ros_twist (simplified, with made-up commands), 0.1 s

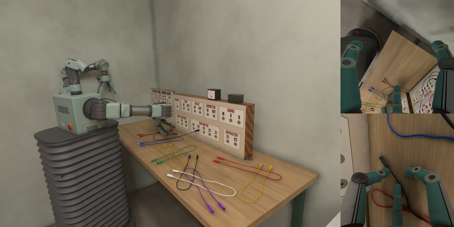R 553 -248 842, 35 -43 -83, -52 65 -56, 36, tips 0 -25 146, 23 13 147, -23 14 147. L 442 335 1151, 5 5 -100, 74 67 7, 142, tips 0 82 147, 71 -41 147, -71 -41 147. Base. Camera -491 -1162 1330, 74 63 -24, 63 -77 -6

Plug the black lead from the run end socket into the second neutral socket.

right_twist: {linear: {x: 0.033, y: -0.032, z: 0.058}, angular: {x: -0.16, y: -0.15, z: 0.04}}
right_gripper: {position: 0.036}
right_thumb: {thumb_x: 0.000, thumb_y: 0.000, thumb_z: 0.000}
right_index: {index_x: 0.000, index_y: 0.000, index_z: 0.000}
right_middle: {middle_x: 0.000, middle_y: 0.000, middle_z: 0.000}
left_twist: {linear: {x: 0.000, y: 0.000, z: 0.000}, angular: {x: 0.00, y: 0.00, z: 0.00}}
left_gripper: {position: 0.142}
left_thumb: {thumb_x: 0.000, thumb_y: 0.000, thumb_z: 0.000}
left_index: {index_x: 0.000, index_y: 0.000, index_z: 0.000}
left_middle: {middle_x: 0.000, middle_y: 0.000, middle_z: 0.000}
cmd_vel: {linear: {x: 0.000, y: 0.000}, angular: {z: 0.00}}
